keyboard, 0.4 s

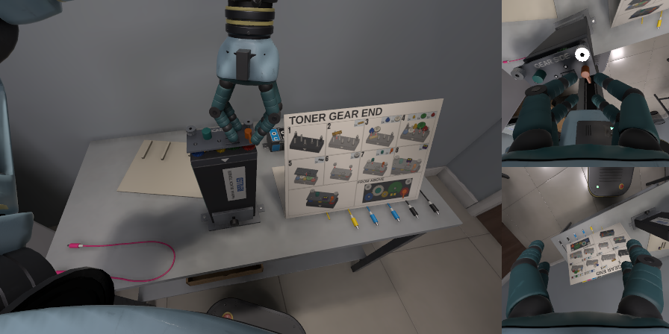R 319 100 162, 0 100 0, -97 0 25, 112, tips 19 -66 131, 19 66 131, -19 66 131, -19 -66 131. L -8 243 263, -4 97 -26, 99 0 -16, 21, tips 19 19 131, 19 -19 131, -19 -18 131, -19 18 131. Base. Camera 596, 0 79 61, 100 0 0

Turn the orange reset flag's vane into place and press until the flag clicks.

L> f7
